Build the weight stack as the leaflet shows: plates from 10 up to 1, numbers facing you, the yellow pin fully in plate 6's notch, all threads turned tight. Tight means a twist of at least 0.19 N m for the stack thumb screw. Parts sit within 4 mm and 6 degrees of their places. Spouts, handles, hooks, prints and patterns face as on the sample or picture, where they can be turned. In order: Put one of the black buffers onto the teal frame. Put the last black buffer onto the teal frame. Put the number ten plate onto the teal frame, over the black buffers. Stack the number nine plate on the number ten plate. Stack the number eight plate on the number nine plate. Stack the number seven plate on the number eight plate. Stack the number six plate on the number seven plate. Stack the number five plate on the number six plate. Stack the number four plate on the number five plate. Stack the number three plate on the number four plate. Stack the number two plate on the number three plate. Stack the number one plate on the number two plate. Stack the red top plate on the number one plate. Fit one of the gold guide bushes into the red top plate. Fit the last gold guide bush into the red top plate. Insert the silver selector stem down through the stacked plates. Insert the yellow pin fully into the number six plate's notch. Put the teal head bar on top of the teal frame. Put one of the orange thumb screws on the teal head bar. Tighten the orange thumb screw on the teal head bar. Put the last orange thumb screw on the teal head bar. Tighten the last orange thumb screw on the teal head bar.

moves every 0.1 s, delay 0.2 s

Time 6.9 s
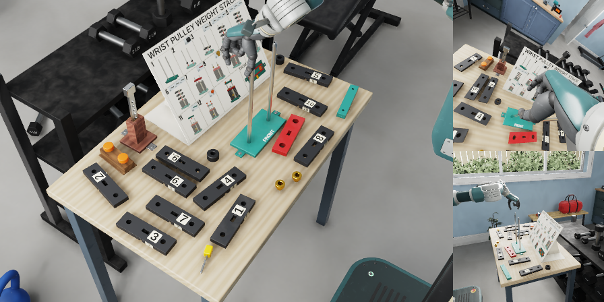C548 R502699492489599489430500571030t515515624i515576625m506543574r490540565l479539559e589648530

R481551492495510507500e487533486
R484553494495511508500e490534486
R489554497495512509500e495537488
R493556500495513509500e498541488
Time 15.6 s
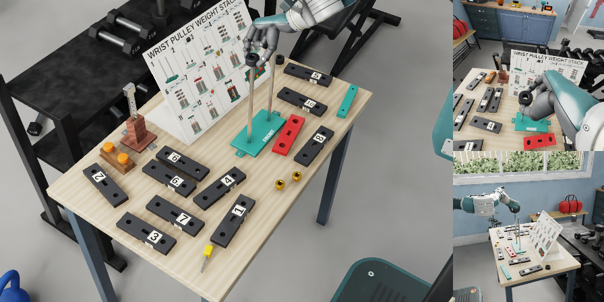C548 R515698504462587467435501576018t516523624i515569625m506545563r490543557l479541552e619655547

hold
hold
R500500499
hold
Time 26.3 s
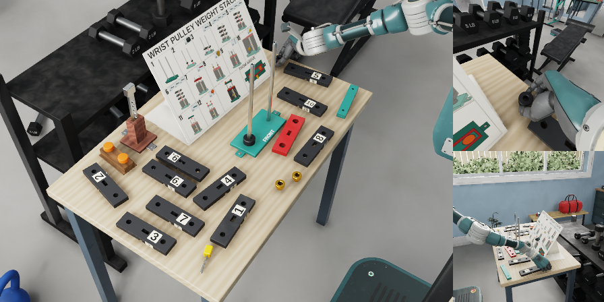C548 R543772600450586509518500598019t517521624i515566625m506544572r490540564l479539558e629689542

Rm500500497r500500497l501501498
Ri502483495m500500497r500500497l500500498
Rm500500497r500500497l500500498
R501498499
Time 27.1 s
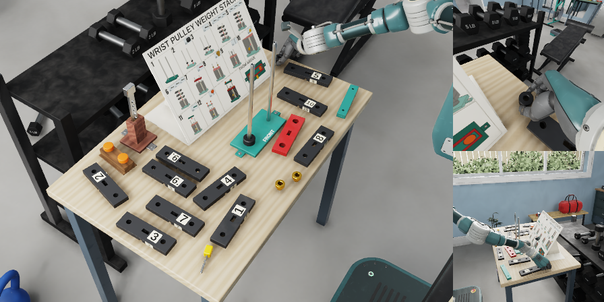C548 R543768600450586509518500598019t516522625i515566625m507544565r491541557l479540553e631687544

R497456486500498500500r499502499l500501499e515477510
R494456473500495500500e516478509
R493459464500493500500t501510499e515481507
R493461460500493500500t501512498i502490497e515484505
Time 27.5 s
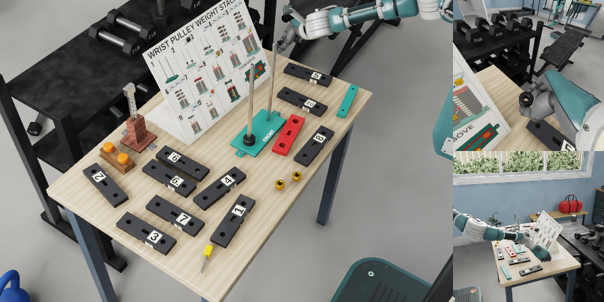C548 R542750595450586508515499599020t516521624i515566625m507545563r490542556l478542551e638678548

R493461459500492500500t501514498i502488497e513485504
R493461460500490500500t501515497i502486496e511485504
R494460461499489500500t501517497i502484496e510483504
R494460461499489500500t501518496i503482495
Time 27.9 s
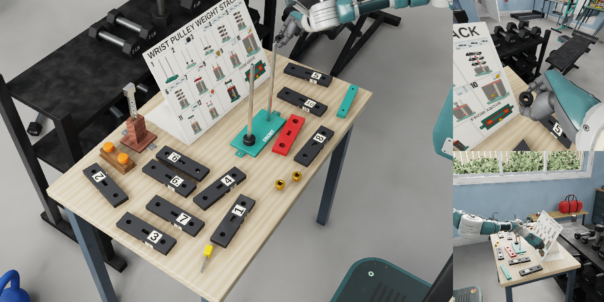C548 R539732576449586501501499600019t516522624i515566625m507545563r490543556l478542551e644671550

R494459461500488500500
R494459461500487500500
R495459462500487500500
R495459461500487500500
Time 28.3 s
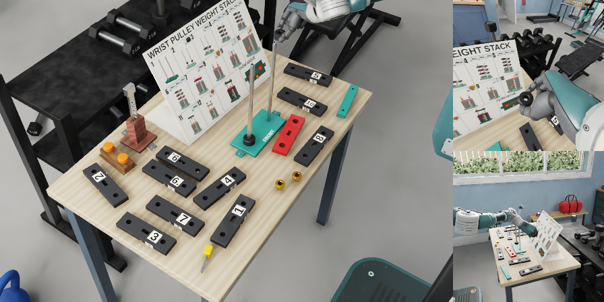C548 R537717562450586494486499599019t516522625i515566625m507545563r490543556l478542551e647665551

R495459461500487500500t501515497i502485496e499484501
R494460460500486500500t501513497i502487496
R492462459500487500500t501511498i501489497
R490466457499489500500t501508499i501492498
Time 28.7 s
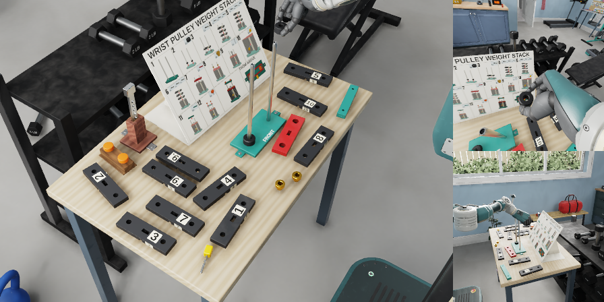C548 R535698543452586483465499594019t516522625i515566625m507545563r490543556l478542551e647659552

R488474458499493500500
R488487462500496500500e477494499
R491503475t500509498
R497514488
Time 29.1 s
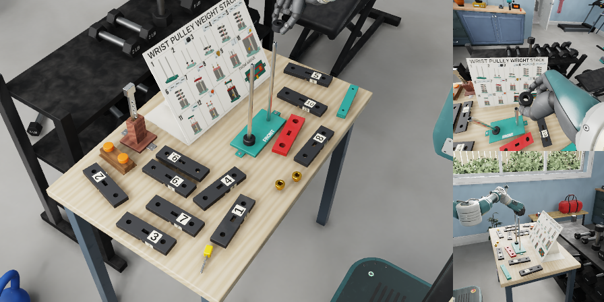C548 R531690529454586479457499590020t516521625i515566625m507545563r490543556l478542551e639656551

R500513497
R501505499
hold
hold
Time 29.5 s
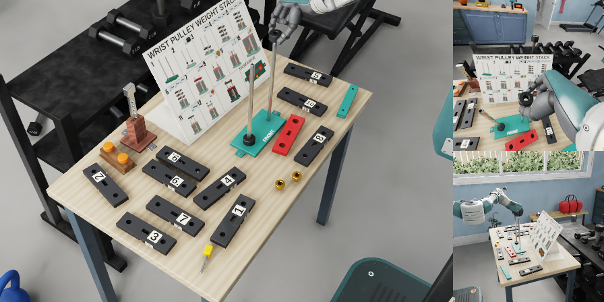C548 R530694526454586479457499590020t516521624i515566625m507545563r490543556l478542551e638658551

hold
R501504499
R501508499499500500500
R501509499
R500507499
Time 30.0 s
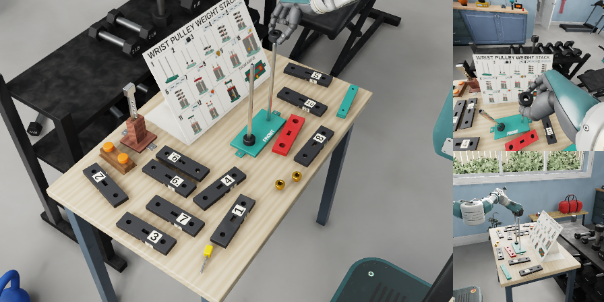C548 R530695526454586478457499590020t516521624i515566625m507545563r490543556l478542551e638658551

R500507498
R500506498
R501504498
hold
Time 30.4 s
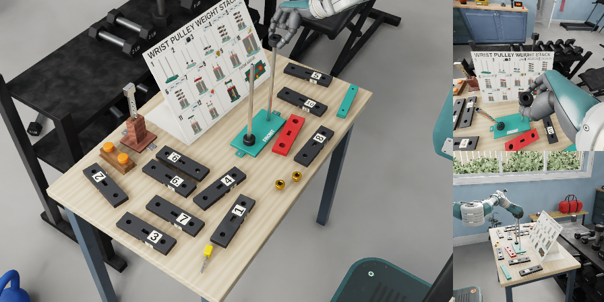C548 R530699526454586478457500590020t516521624i515566625m507545563r490543556l478542551e638660551

hold
R500499498
R500501498t502508499m500500501
R500511498
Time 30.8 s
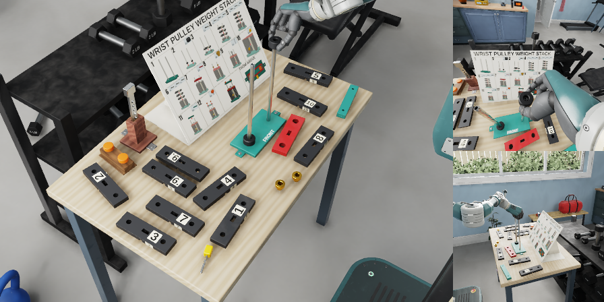C548 R530699526454586478457500590020t516521624i515567625m507545563r490543556l478542551e638660551

R500524498
R500537499e501513499
R501546499e499518497
R501550499e500520497
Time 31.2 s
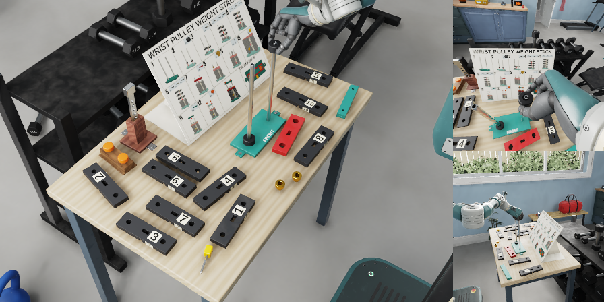C548 R530706526454586478457500590020t517521625i515567625m507545564r490543556l478542551e638664551

R501550498
R501550498t499508499
R501550498
R501551499t499510498i501490497e495523493
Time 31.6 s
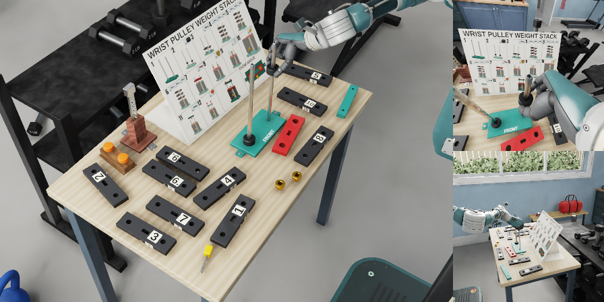C548 R530727526454586478457500590020t517521625i515567625m507545564r490543556l478542551e637673549

R501551499t500512498i501488497m500500499e494521493
R500550498t501514497i502486496
R501549498t501515497i502485496
R501543499t501517496i503483495
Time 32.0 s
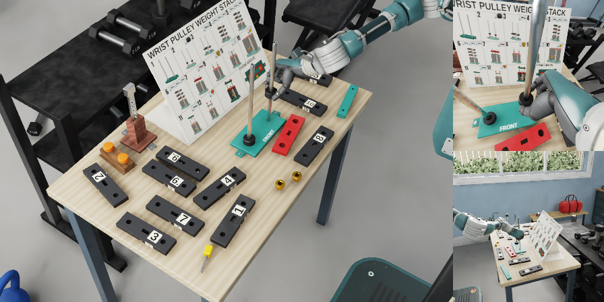C548 R530749526454586477457500590019t517522625i515567625m507545563r490543556l478542551e635683546

R501535499t501517496i503482495e494516492
R501524499
R500516499
R500508499
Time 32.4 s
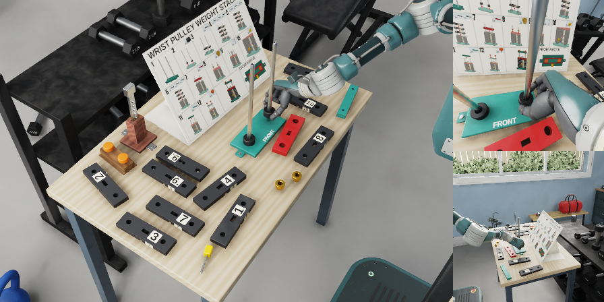C548 R530766526454586477457500590018t517522625i515567625m507545563r490543556l478542551e633691542

hold
Rt500515496i502484495
Rt500513497i501486496
Rt500508499i501491498
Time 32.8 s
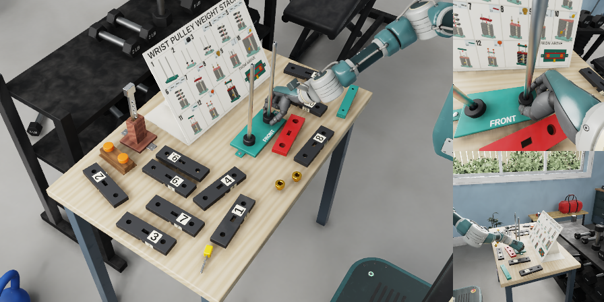C548 R530769526454586478457500590019t517522624i516567625m507545563r490543556l478542551e633692542

Rt500503500i500497500
Rt501500500i500501500
Rt500499500i500501500
Rt500499500i501502500
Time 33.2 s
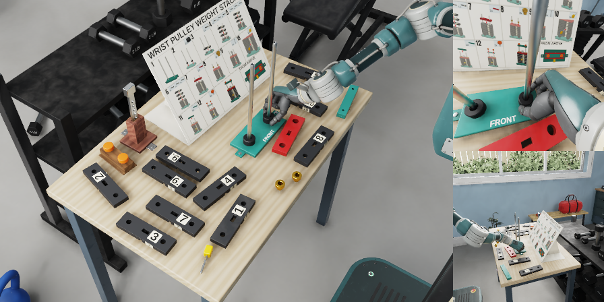C548 R530769526454586478457500590021t517521625i515568626m507545563r490543556l478542551e633692542

Rt500498500i501502500
Rt499495500i500508500m500500502r500499501l500499501
Rt499492500i500513500m500499506r500497503l500500503
Rt498493499i499513499m500498507r500498506l500499504
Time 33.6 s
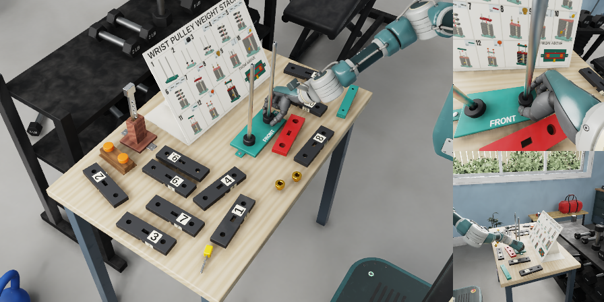C548 R530769526454586478457500590026t517517625i516573626m507545564r490542557l478541552e633692542

Rt498494499i499510499m500499507l501497504
Ri499501500m500500505r500500503l501498504
R501499498501500500500t498498500i500497501m500500504r500500502l501499504
Rr500500502
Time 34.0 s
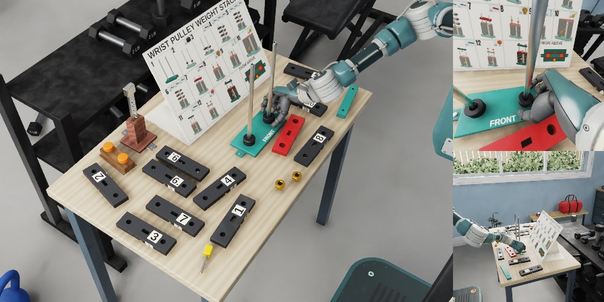C548 R530769526454586478457500590037t515511624i515583625m507543572r490540562l479539557e633692542

R500500499t499502500i500499500r500500503
Rt501510500i501493499m500500499r500500501
R500500499t501517498i501487498m500500497r500501498l500500498
R501499499t501520497i501483497r500500497l501500497
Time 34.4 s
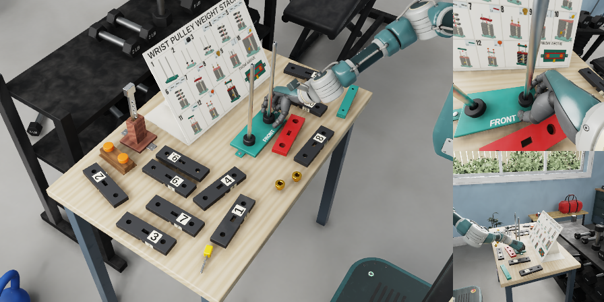C548 R530769526454586478457500590034t515512624i515579625m507543574r490540565l479539559e633692542

R507493501t499495501i499506501m500500502r500500502l500500501
R515484503t499489501i499511501r500500502l500500502
R521475502t499488501i499511501r500500502
R522469496t500496500i500503500r500500501
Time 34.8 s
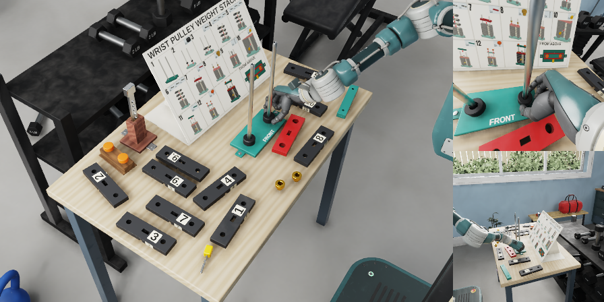C548 R533766527454586478457500590028t515517624i515577625m507543574r490540565l479539559e636690543

R519471494e518482508
R514478494t500502500
R508488497i500499500
hold
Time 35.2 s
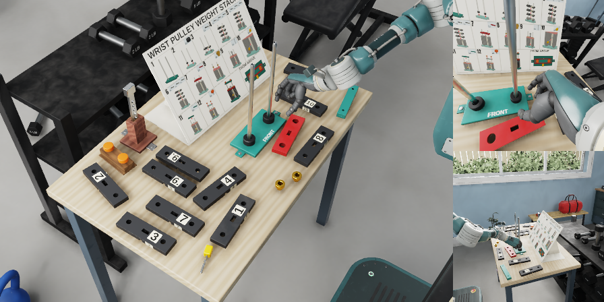C548 R541755526454586479457499590033t515513624i515580625m507543575r490540566l478539559e644683546

hold
hold
Rt500499500i500501500
Rt500494501i502508501m499501511
Rt500486501i504517501m498511532
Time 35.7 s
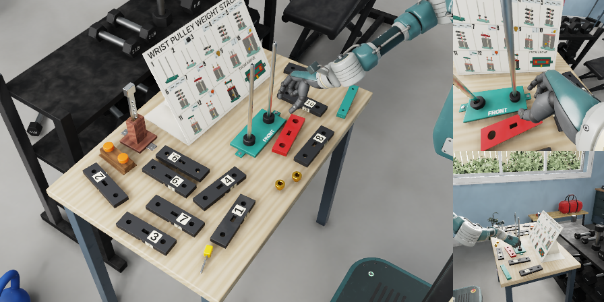C548 R542754526454586478457500590032t515514624i515580625m507543575r490540566l478539559e645683547

Rt501483501i505519500m499540547
Rt501482499i506517498m501559537
Rt500487497i505510497m502550516
Rm501525502
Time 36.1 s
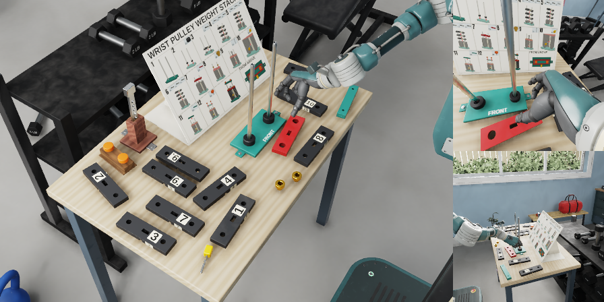C548 R542754526454586478457500590080t515495625i520601626m505579624r490540566l478539559e645683547

Rm500509499
Ri501503499
hold
Rt500499500
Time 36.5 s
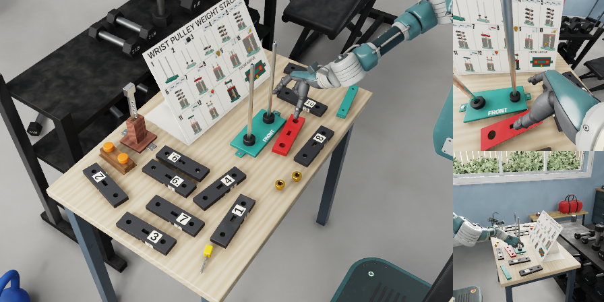C548 R542754526454586478457500590096t515489623i523603625m506606625r490540566l478539559e645683547

hold
hold
hold
hold
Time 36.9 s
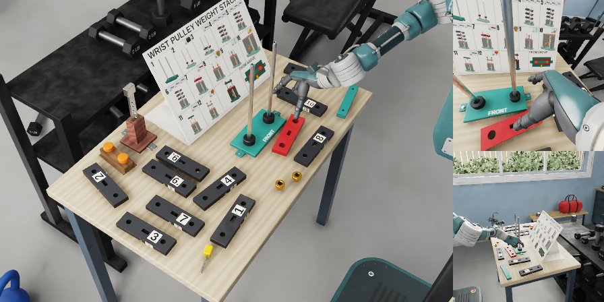C548 R542754526454586478457500590096t515488623i524604625m506606625r490540566l478539559e645683547

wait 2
R503499502501505498500t500510502i500494501m500494500
R505500505502511496500t500516502i500489501m500489500
R507501508502515494500t500515501i500490500m500488500
R509501511502517493500t500510500m500488500
R512500515502518493500t500509499i500493499m500488500
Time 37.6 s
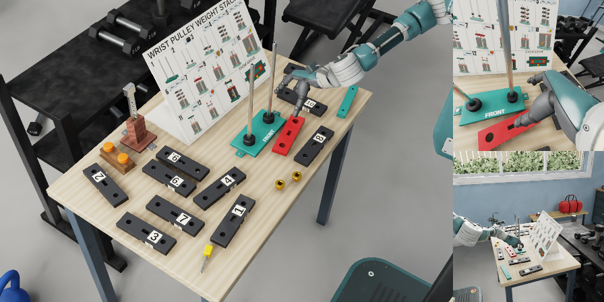C548 R543754528455588484466500594082t515500625i524595627m506598625r490540566l478539559e643684546

R514501518502518492500t500505500i500490500m500490500e492500500
R516501522502517492500t500504500i500496500m500495500e494497501
R517501524501517492500t500502500i500496500m500497500e496497501
R517500522500518492500t500504500i500500499e496499500
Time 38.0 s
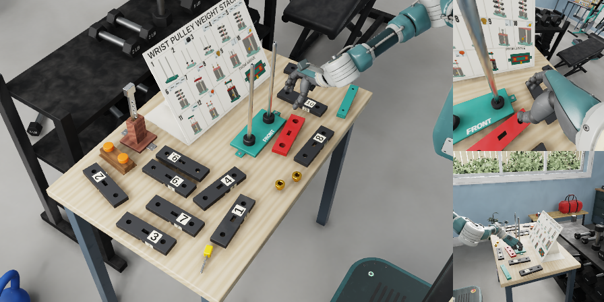C548 R549755535463593497491500600060t515509625i524585626m506584625r490540566l478539559e640684546

R515500519500518493500t500501500i500499500e494499500
R512500514500518493500t500503500i500498500m500498500
R509500511499518492500t500499500i500498500m501500500
R505499505498518492500i500499500
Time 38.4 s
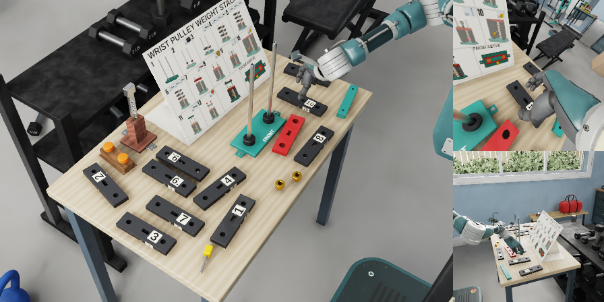C548 R556756546475597506520499598055t515512625i523583625m506582625r490540566l478539559e637684546

R502499502498518492500m500501500
R500499499498517493500
R499499499497517493500
R499499498497515494500
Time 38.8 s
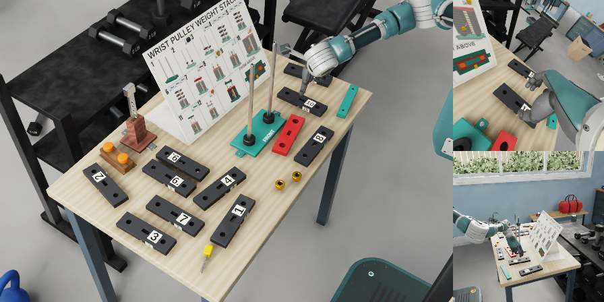C548 R558756548486599508542499591056t515512625i523582625m507582625r490540566l478539559e629687544

R499499498498511496500
R500499498499506498500
R500499499500502499500
hold
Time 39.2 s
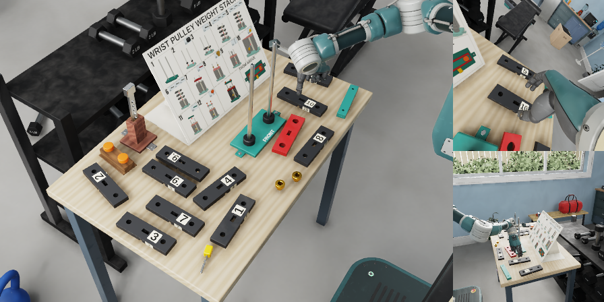C548 R558755548494600506558499581056t515512625i523582625m506582625r490540566l478539559e624688541

hold
hold
hold
R500510499
R499521499e495506496
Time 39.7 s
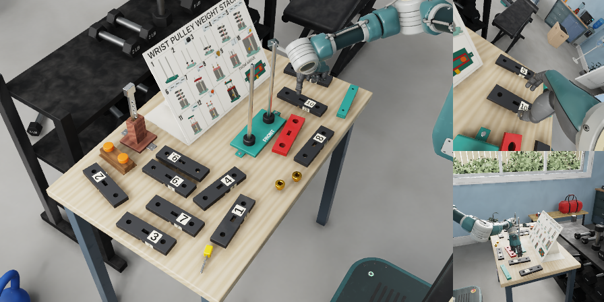C548 R558755548495600506559498581056t515512625i523582625m506582625r490540566l478539559e623688541

R499527499
R498525499
R500521499
R501516499
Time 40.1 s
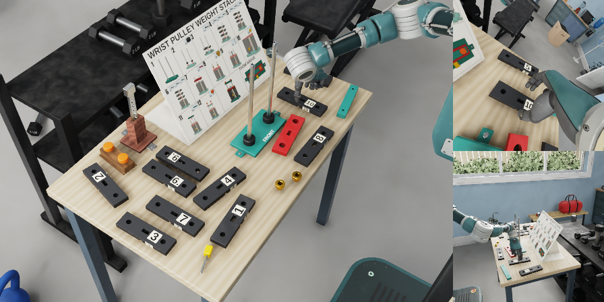C548 R557765548495600506559498581056t515512625i523582625m506582625r490540566l478539559e621692539

R501514499
R500512499
R500507499
R500503498
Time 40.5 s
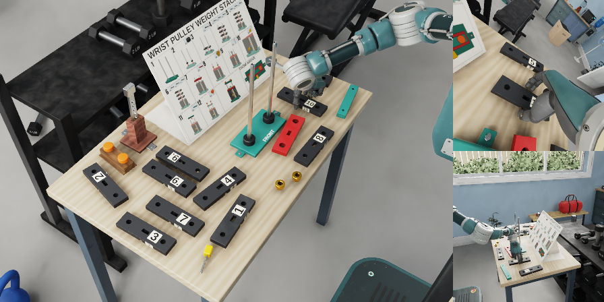C548 R557772548495600506559498581056t515512624i523582625m506582625r490540566l478539559e621695537

hold
hold
Rt501505500i500495500m500495500
hold
Ri500495500
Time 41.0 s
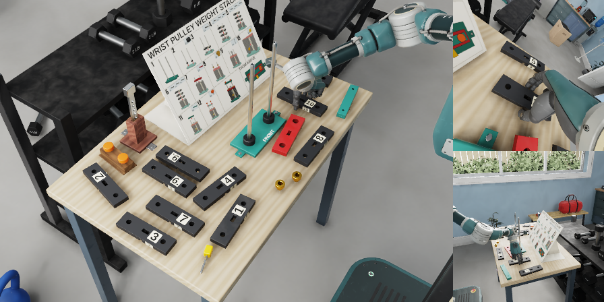C548 R557772548495600506559499581055t514512624i523581625m506582625r490540566l478539559e621695537

Ri500495500m500495500
Rt501505500i500499500m500495500
Rt501500500m500495500
Ri500501500m500498500
Rt501513499i500493499m500495499r500500499l501500499
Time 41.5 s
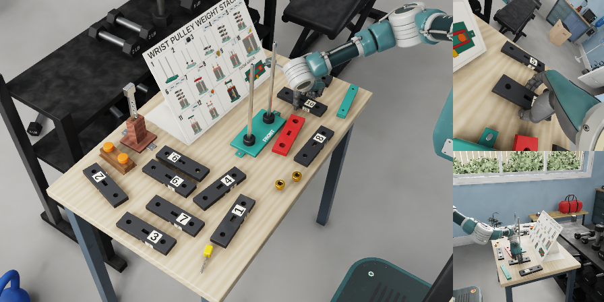C548 R557772548494600506559499581049t514513624i524577626m506577625r490540566l478539559e621695537

Rt502526495i499487498m500489497r500500497l501500497
Rt504536491i498483496m499484495
Rr500500497l501500497
Rt503533491i499482496m499483495r500500497l501500497
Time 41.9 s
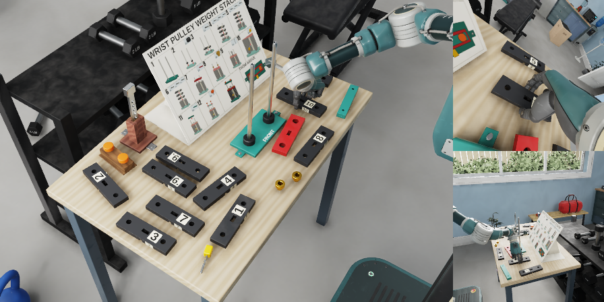C548 R557772548494600505559499581041t514518624i523573625m506574625r490540563l479539557e621695537

Ri499482496
Rt503533490m500484495r500500497l500500498
Rr500501497l500500498
R502497499
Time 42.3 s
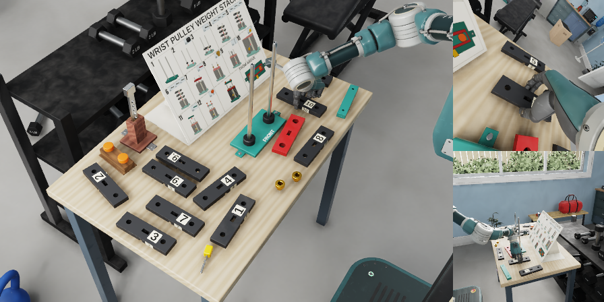C548 R557772548494600505559499581040t514518624i524573625m506573625r490540559l479539554e621695537

R502486499
R501471499t503534490r499501498l500501499e502486508
R499456499e503480511
R500446501500496500500e507477513
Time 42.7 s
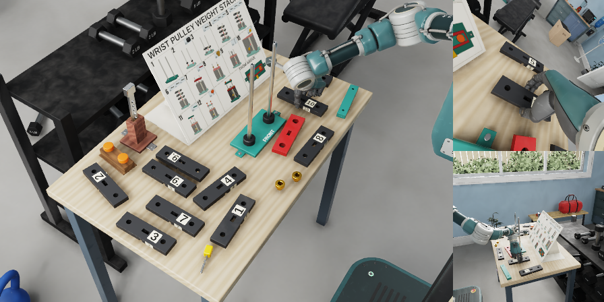C548 R557767548495600506559498581040t514518624i524573625m507573625r490541558l479539552e622693539

R500442507500490500500t504534490r500502499l500501499e514473516
R499440511500484500500e517468517
R498441511500481500500e517468515
R494441508500480500500e515470512
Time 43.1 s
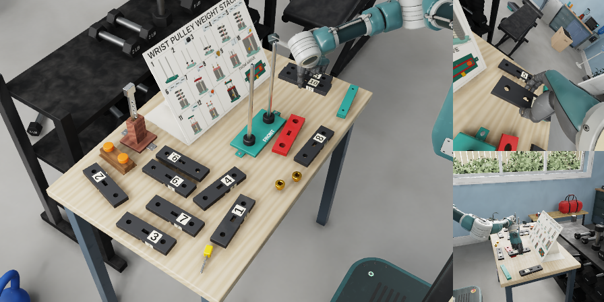C548 R557745551494600505548498588040t514518624i524573625m507573625r490543556l478541551e627682545

R490442504500480500500e510472509
R486442500500480500500e506473507
R484444496500480500500e502475505
R481447491500480500500e497477503
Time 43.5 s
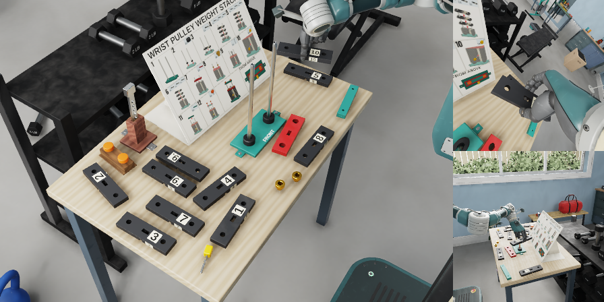C548 R553722553493600503521498598040t514518624i524573625m507573625r490543556l478541551e632670549

R478451486500481500500e491479501
R474455481500481500500e486483499
R473460477500480500500e485486498
R474466474500480500500e486486498
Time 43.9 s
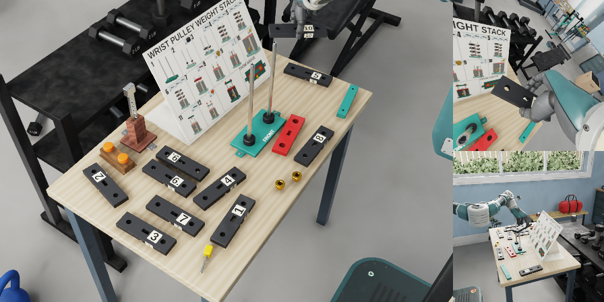C548 R544702548493600501492498600040t514518624i524573625m507573625r490543556l478541551e628661550

R476473472500480500500e485487497
R477478471500480500500e484490496
R479482471500480500500e486493496
R481486471500480500500e487495496
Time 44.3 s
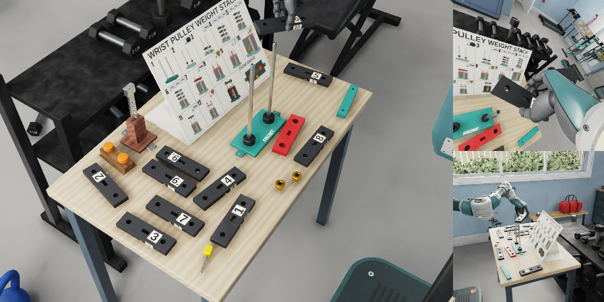C548 R534691537494600499463498593040t514518624i524573625m507573625r490543556l478541551e621656548

R482489471500481500500e490496497
R484493471500481500500
R486495472500480500500
R489498473500480500500
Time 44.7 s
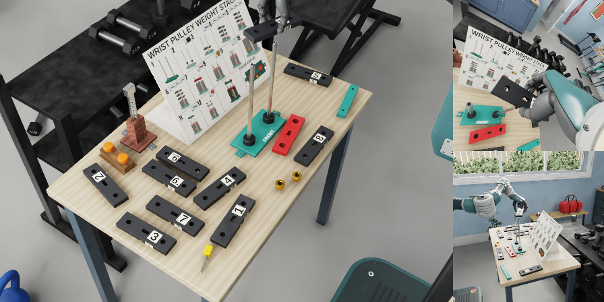C548 R526687526495600498439498579040t514518624i524573625m507573625r490543556l478541551e616654547

R492500476500481501500
R495505481499485500500
R497511488499491500500
R498511493500496500500
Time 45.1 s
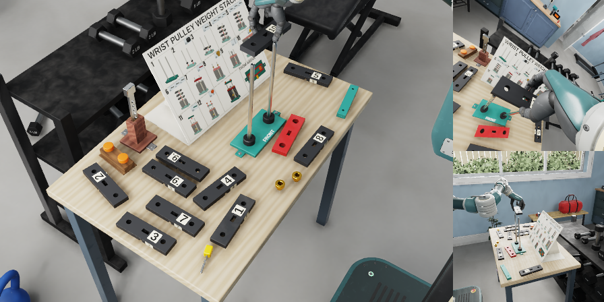C548 R522688516496600496420499560040t514518624i524573625m507573625r490543556l478541551e615656546

R500505496
hold
hold
hold
